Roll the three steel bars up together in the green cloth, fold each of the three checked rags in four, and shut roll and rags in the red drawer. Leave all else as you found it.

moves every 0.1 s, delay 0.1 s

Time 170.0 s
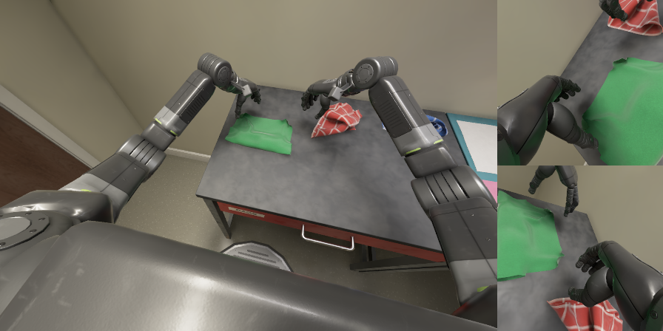C559 R552611374498600503439496580038t515520624i521573625m504573625r488573622l472575610e595582284 L496620386502600502433503426093t515507624i521398625m504399625r487398622l473403606e428595313 E514558

R514498488500498500500 L511501471499484500500
R513498488500497500500 L511502471499484500500
R514499487 L510505470499484500500
R513498487500497500500 L510508469500484500500
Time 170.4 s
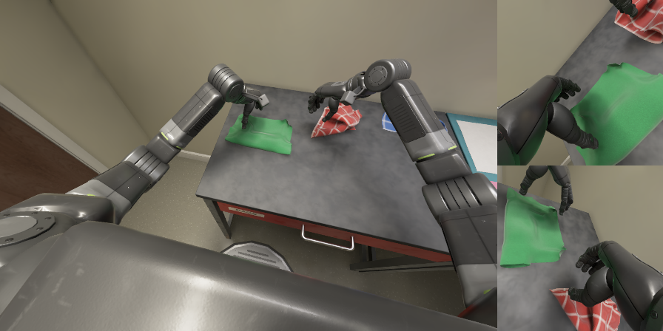C559 R557611370498600503437496577038t515520624i521573625m504573625r487573622l472575610e599583280 L500620376501600501450502413093t515507624i521398625m504399625r487398622l473403606e430601309 E514558

R514499488 L509510469500485501500
R511498489500498500500 L509510472500487501500
R510499491500498500500 L507508477499490500500
R507499493 L504507483499492500500
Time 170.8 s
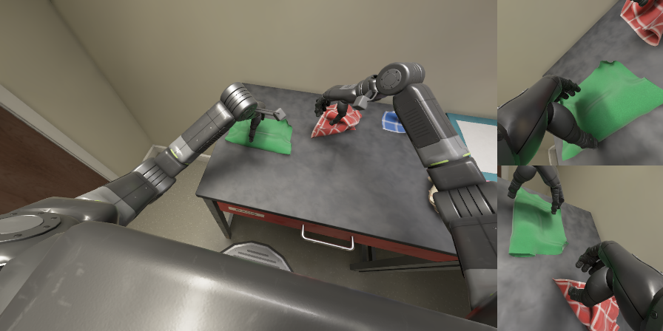C558 R562611366498600503435496576038t515520624i521573625m504573625r487573622l472575610e603583277 L504624365500600501468502405093t515507624i521398625m504399625r487398622l473403606e433607304 E514558

R504499496 L502503490
hold
R499499499
hold
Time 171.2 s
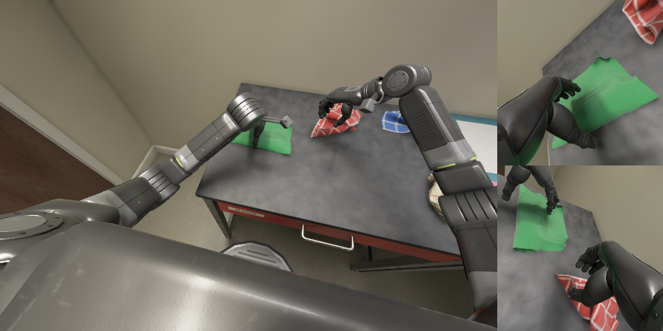C558 R564611364498600503433496575038t515520624i521573625m504573625r488573622l472575610e604583275 L505626361500600501475501403093t515507624i521398625m504399625r487398622l473403606e435609301 E514558

hold
hold
hold
R498499499 L498500500
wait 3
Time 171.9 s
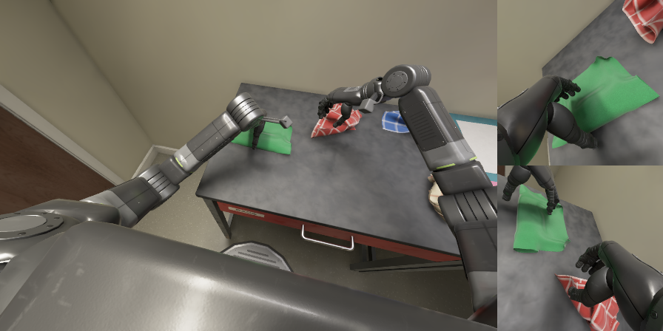C558 R563611364498600503433496575038t515520624i521573625m504573625r488573622l472575610e604583275 L505626361500600501475501403093t515507624i521398625m504399625r487398622l473403606e435609301 E514558

L499501499
L499504499
L499507499
L500509499
L500511499
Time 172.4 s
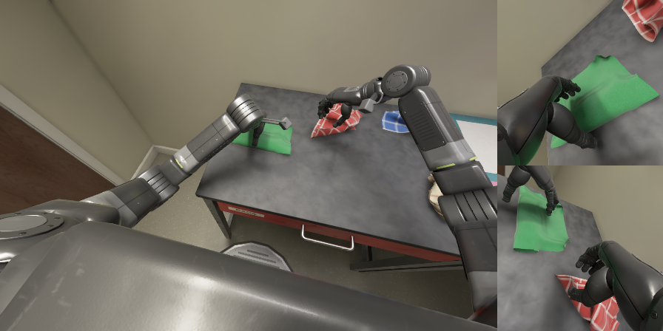C558 R563611364498600503433496575038t515520624i521573625m504573625r488573622l472575610e604583275 L505628361500600501475501403093t515507624i521398625m504399625r487398622l473403606e434610301 E514558

L500512499
L499511499
L499510499e496501498
L499508499
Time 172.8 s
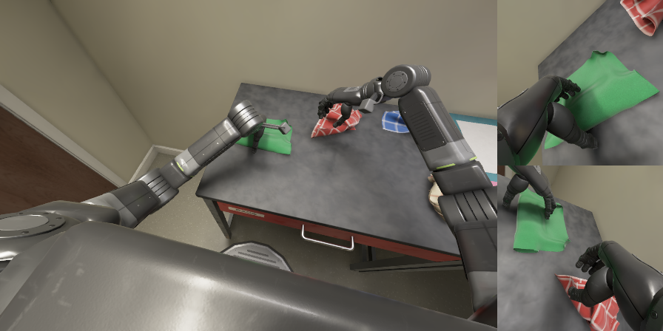C558 R563611364498600503433496575038t515520624i521573625m504573625r487573622l472575610e604583275 L505632361500600500475500403093t515507624i521398625m504399625r487398622l473403606e434611299 E514558

L499506500
hold
hold
hold
